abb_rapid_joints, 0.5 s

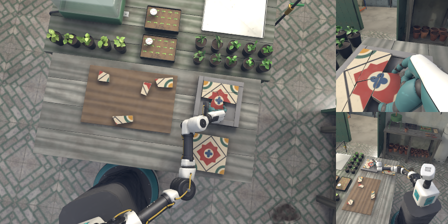R joints 9 63 67 13 -63 127, 399 -806 869, 52 -31 -80, -49 -87 1, 46, tips 15 6 124, 15 88 126, 6 45 63, -10 43 56, -22 42 51. Torso joints 278. Base. Camera 338 -497 2042, 10 -3 -99, -32 -95 0
MoveAbsJ [9.5,62.7,67.0,13.3,-63.2,126.9], vmax, fine, tool0;
g_MoveTo 45.6;
Set_thumb [15.0,6.0,124.3];
Set_index [14.6,88.3,125.5];
Set_middle [6.3,44.9,62.6];
Set_ring [-10.5,43.0,56.2];
Set_little [-22.0,41.7,50.8];
Set_torso [278.3];
Set_base [0.0,0.0,0.0];

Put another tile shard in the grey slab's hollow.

MoveAbsJ [9.5,62.4,66.8,13.0,-62.9,127.0], vmax, fine, tool0;
g_MoveTo 57.5;
Set_thumb [15.1,-2.5,124.3];
Set_index [14.5,96.5,125.3];
Set_middle [6.3,43.9,67.6];
Set_ring [-10.4,40.5,59.7];
Set_little [-22.0,40.7,53.8];
Set_base [0.0,0.1,0.0];
